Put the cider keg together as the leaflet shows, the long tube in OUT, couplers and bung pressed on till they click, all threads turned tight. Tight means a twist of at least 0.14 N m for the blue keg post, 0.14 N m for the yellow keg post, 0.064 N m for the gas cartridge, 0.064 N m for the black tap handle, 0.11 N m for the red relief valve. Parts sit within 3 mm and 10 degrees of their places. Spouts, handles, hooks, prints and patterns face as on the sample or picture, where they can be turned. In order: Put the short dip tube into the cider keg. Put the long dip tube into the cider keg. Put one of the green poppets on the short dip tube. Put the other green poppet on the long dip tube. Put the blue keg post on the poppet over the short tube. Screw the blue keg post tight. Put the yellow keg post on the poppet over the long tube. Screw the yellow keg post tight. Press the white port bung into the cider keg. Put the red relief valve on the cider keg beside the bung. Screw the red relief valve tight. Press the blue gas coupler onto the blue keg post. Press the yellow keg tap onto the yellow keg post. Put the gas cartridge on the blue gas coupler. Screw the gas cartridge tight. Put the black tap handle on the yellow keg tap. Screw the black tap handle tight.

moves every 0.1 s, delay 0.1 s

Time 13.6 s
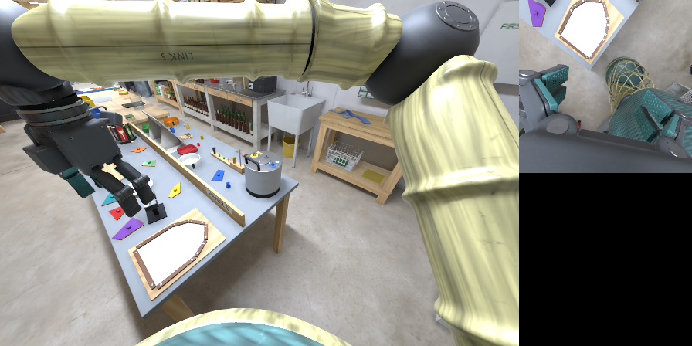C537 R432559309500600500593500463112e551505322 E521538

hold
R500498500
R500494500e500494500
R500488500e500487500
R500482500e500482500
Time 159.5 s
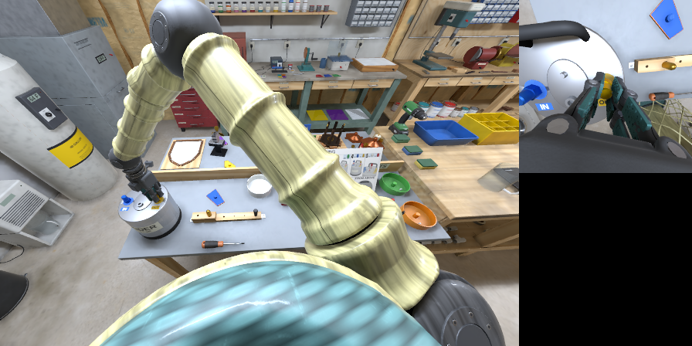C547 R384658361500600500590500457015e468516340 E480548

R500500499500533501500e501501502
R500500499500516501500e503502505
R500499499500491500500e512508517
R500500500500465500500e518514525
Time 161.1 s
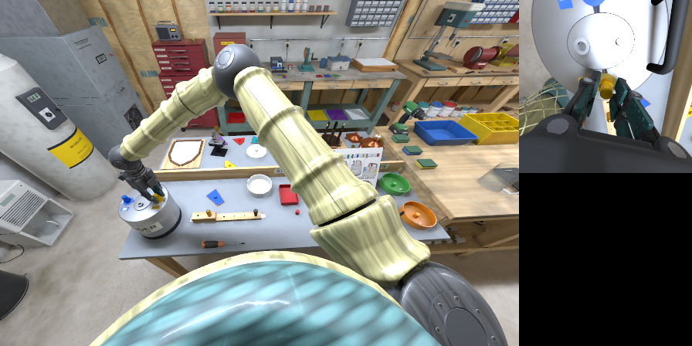C547 R384659360500600500526500596026e487537364 E480548

R500500500500448500500e510516510
R500500499501449500500e508516509
R500500500501448500500
R500500499500448499500e507515507
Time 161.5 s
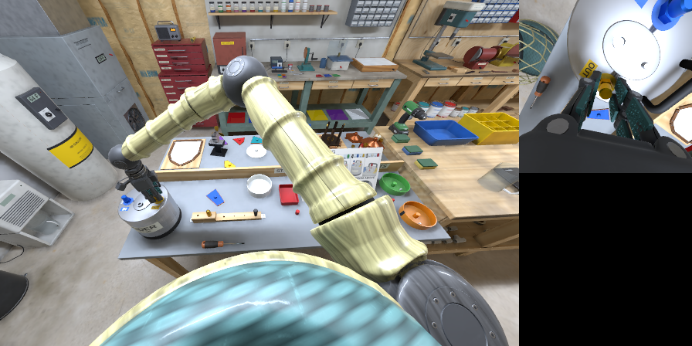C548 R384658360500600500450500586026e490544368 E480548

R500500500500448499500
R500500500501448500500e506513506
R500500500501449500500
R500501499500449500500e506512505
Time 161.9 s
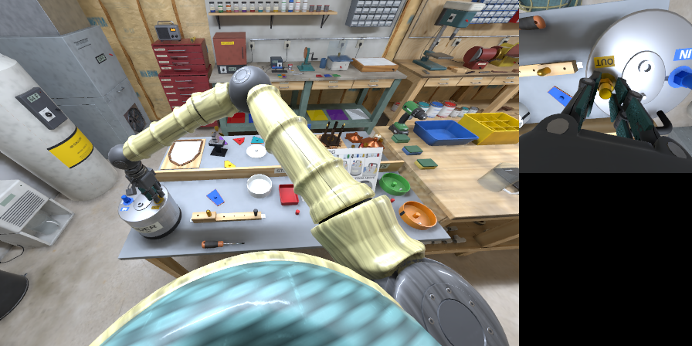C548 R384658360500600501403500524026e493550371 E480548

R500500500500448500500e505513505
R500500500500448499500e505512504
R500500500501449499500
R500499499500449500500e503509503
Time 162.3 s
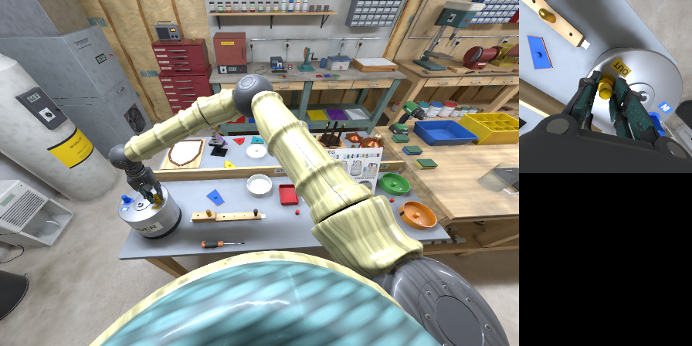C548 R384659360500600500420500439026e495556373 E480548

R500499499500448500500e505511504
R500501500500459500484
R500501500500477500500
R500500500500491500500
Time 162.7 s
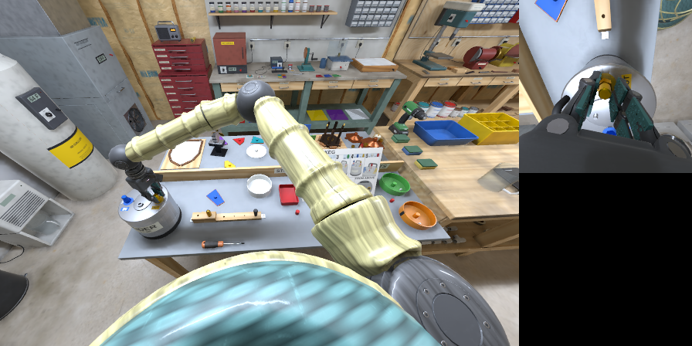C548 R384659360500600500471500404022e496559374 E480548

hold
hold
R500500499500500500493
hold
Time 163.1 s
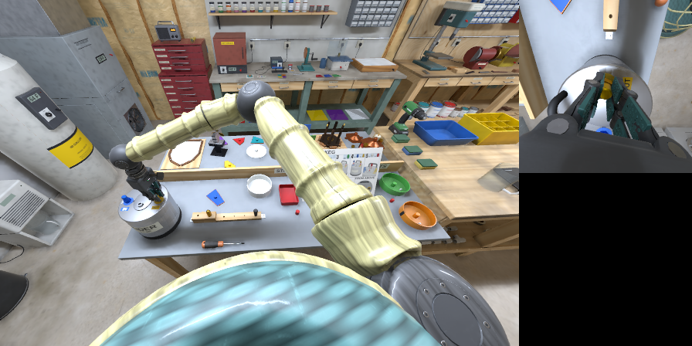C547 R384659360500600500479500402015e496559374 E480548

hold
R500500499500522500500e499497499
R500500499500544500500e497495498
R500500499500551500500
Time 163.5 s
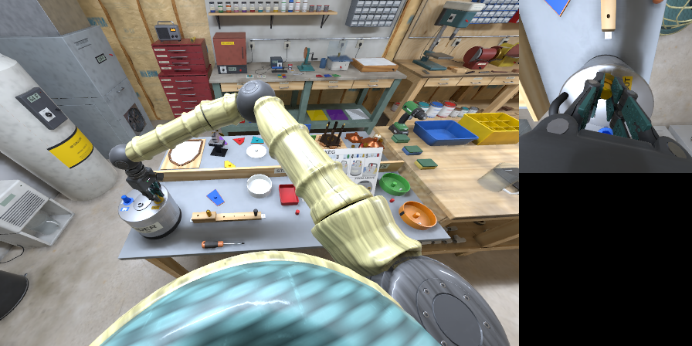C548 R384659360500600500466500406015e496558373 E480548

R500500499500551500500e497491497
R500500499500552500500
R500500500500552501500e497490497
R500500500500552501500
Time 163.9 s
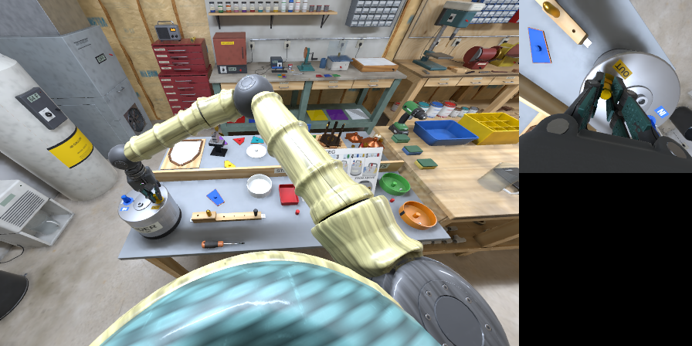C548 R384658360500600500410500457015e494554372 E480548

R500500500500552501500e496489496
R500500499500551501500e497489496
R500500499500552501500e497489496
R500500499500552501500
